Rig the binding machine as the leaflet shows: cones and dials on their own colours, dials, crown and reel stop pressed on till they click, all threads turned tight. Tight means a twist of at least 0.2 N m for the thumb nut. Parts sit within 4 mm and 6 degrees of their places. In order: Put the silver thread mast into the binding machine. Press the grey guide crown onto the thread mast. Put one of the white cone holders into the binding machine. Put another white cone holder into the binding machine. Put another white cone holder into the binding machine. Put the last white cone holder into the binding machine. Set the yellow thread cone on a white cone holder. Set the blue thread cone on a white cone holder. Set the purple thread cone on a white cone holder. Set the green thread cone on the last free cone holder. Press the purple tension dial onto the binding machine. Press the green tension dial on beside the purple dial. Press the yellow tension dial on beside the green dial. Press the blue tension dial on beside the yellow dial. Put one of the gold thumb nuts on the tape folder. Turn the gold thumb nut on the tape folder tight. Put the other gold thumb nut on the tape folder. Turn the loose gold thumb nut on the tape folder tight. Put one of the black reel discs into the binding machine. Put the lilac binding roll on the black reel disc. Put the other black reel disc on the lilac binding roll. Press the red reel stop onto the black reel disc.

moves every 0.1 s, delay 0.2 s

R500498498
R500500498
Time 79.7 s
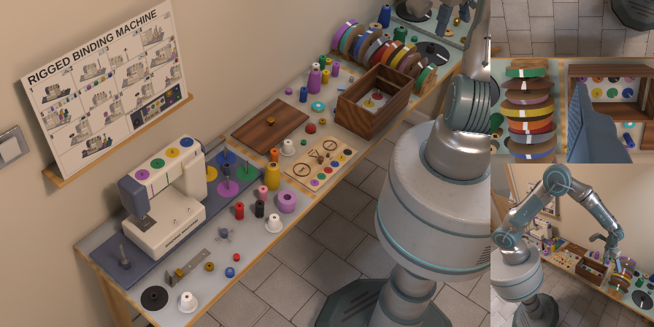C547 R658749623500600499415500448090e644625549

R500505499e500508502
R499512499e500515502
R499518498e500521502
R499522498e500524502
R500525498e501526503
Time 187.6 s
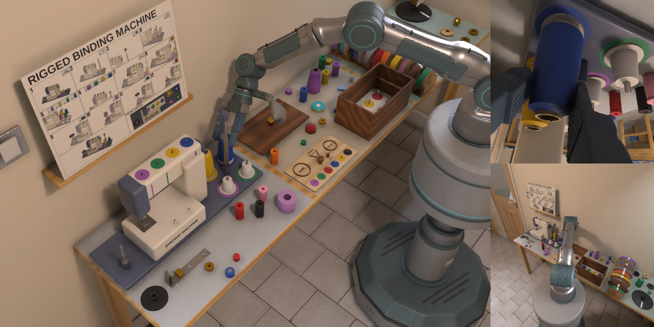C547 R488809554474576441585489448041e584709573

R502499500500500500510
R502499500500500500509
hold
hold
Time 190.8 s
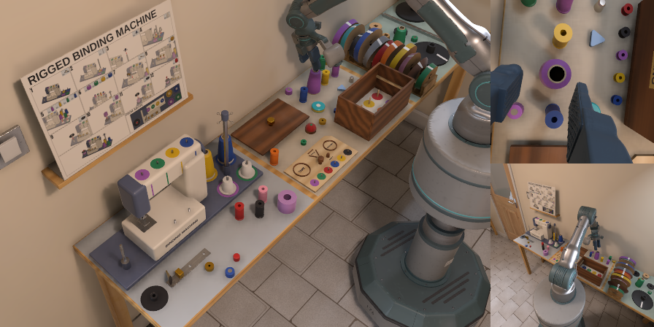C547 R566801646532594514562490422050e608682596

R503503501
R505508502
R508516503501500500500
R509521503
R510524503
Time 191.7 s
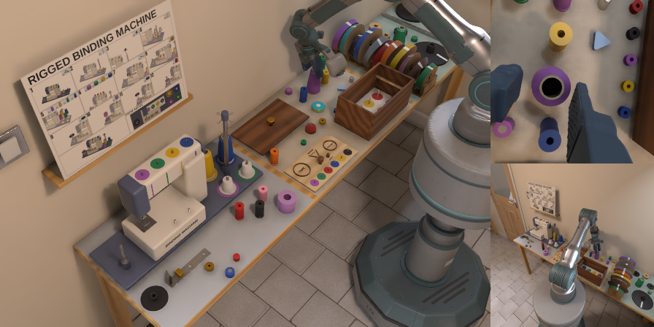C547 R570812648533593515562491422050e606687599

R500501502
hold
hold
hold
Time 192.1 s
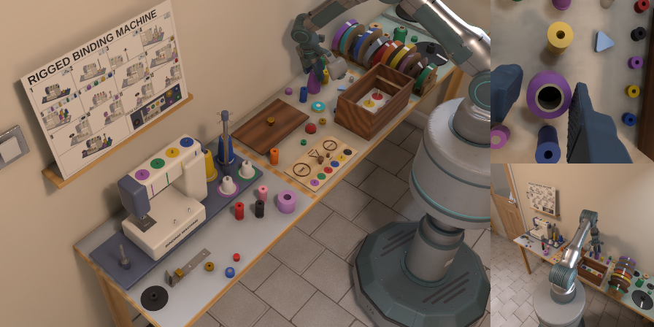C547 R570816649533593515562491422050e606689600

R501499500500500500484
hold
hold
hold
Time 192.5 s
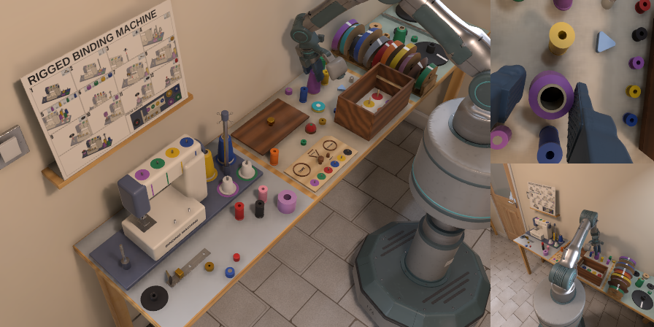C547 R570816649533593515562490422041e606689600

hold
R502499499500500500491
hold
hold
R501492499
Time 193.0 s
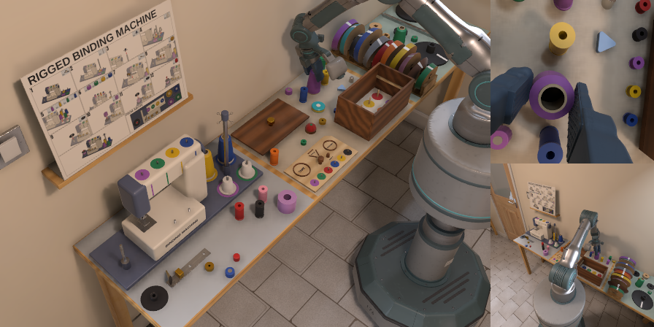C547 R570816649533593515562490422040e606689600

R502484498500499500500
R503470493501497499500
R503460485502494498500
R498457473503488498500
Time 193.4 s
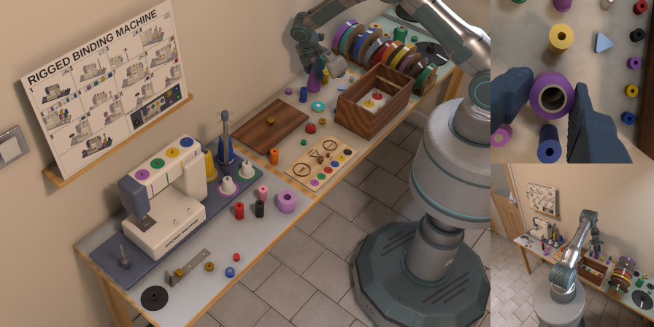C547 R570813649533593515562490422040e606687600

R493462461502484498500
R485473451500481499500
R478484446498479500500
R472492444497477500500
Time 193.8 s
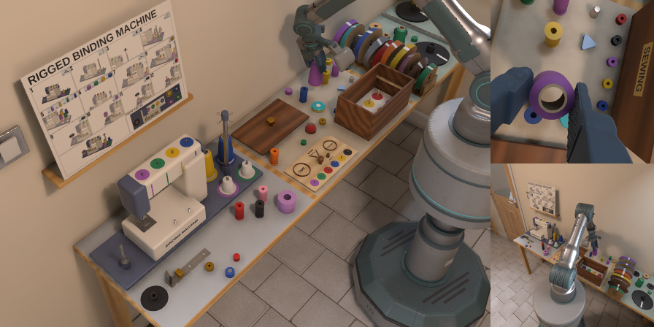C547 R569798639532592523573491433040e610674589

R470495444497477501500
R468496444498478501500
R468497444498478501500
R467497445499478501500
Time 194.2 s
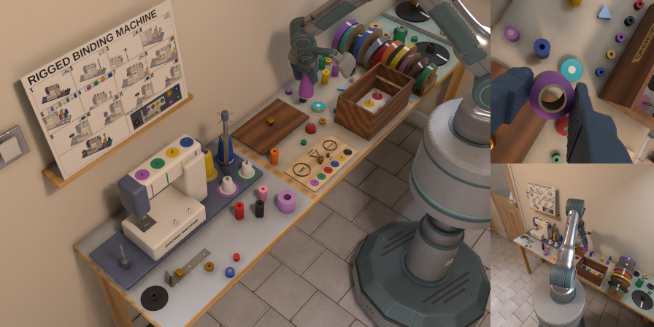C547 R558794617524593529591490459040e609669574

R466497446499477501500
R465496446499477501500
R465496446499477500500
R464496447499478501500
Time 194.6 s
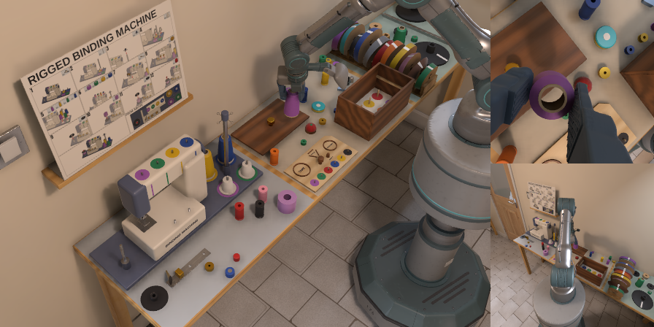C547 R542793591511593535599490495040e605669558

R464496447499478501500
R463495447499477501500
R463495447499477501500
R462495448499478502500
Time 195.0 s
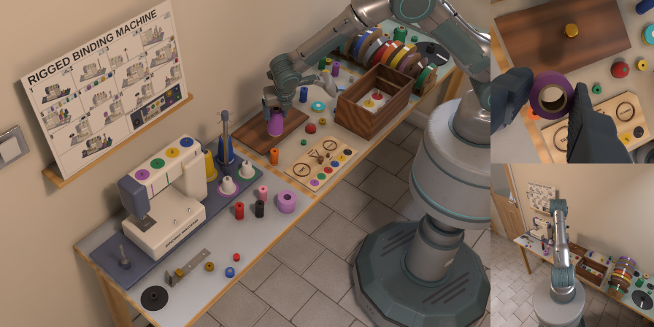C547 R529792572502593536597490522040e602671549

R461496449499478502500
R458497451499479501500
R456499454499481501500
R458502462499484501500
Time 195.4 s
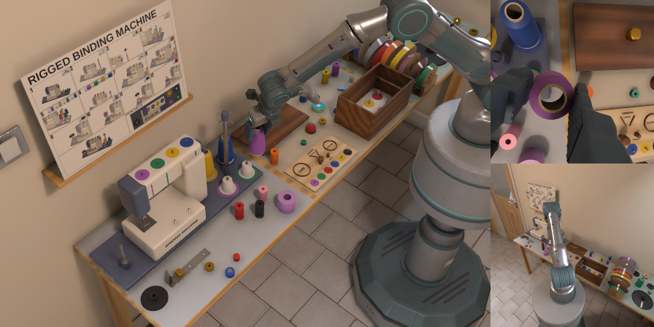C547 R512790550490594533585491552040e598677539

R463504471500486501500
R473504482501490501500
R483502490501495501500
R493500496500498501500
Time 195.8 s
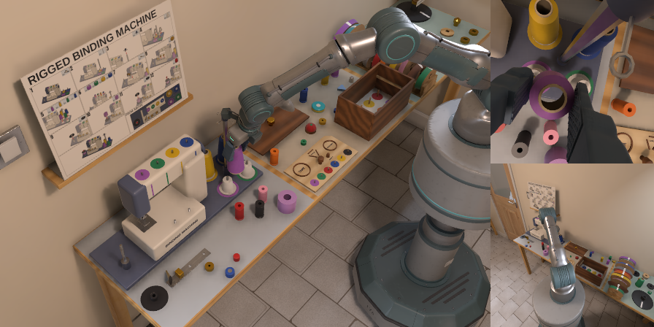C547 R493792533482594530568490573040e590692531

hold
hold
hold
R501504500
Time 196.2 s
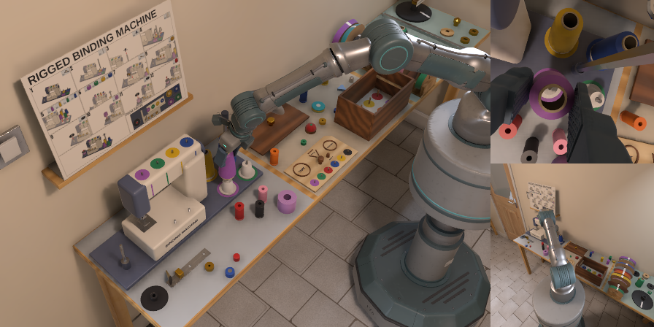C547 R490793531481594529566490575040e589694531

R501510499
R502515499
R502516499
R502522500
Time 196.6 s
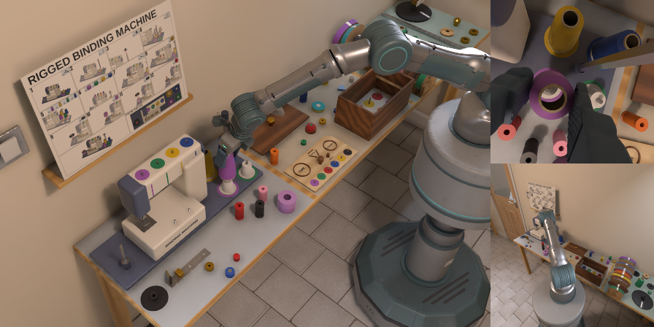C547 R490795532481594529566490575040e588696530

R501528500
R501527500
R501518500
R502508500
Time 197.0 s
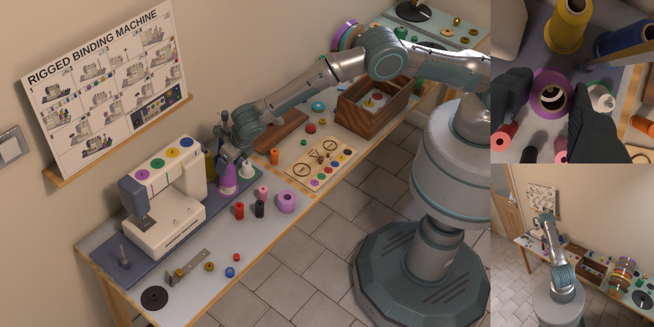C547 R490807531481594529566490574040e586702530

hold
hold
R502500500501500500510
hold
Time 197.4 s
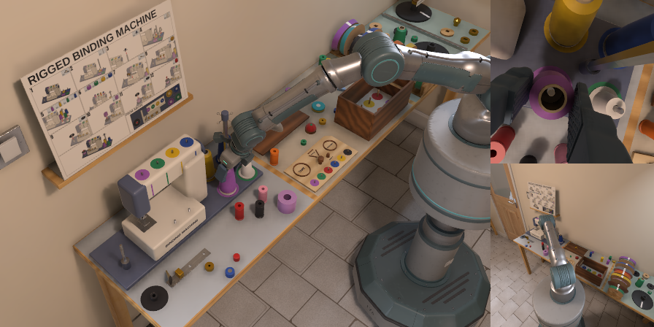C547 R490810531480594529566491575040e585703530

hold
hold
R502494500
R505489499
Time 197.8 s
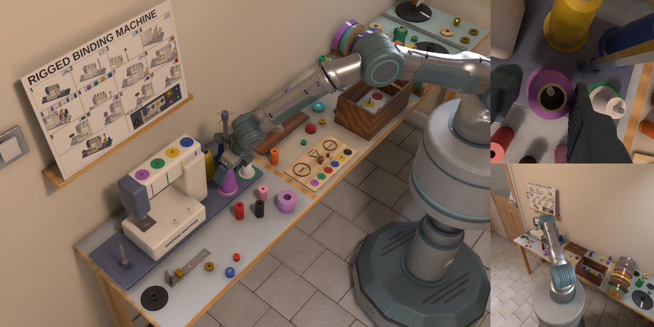C547 R490811531480593530566490574051e585704529

R509481498500501501500
R512474497499502503500
R518469503498506505500
R528468514497511507500
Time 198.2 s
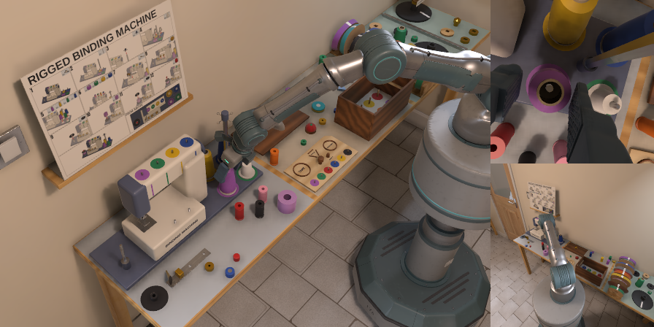C547 R492807531480593530566490574051e587700529

R538473528496517507500
R543481539495521506500
R545489545494524504500
R545493548493525503500
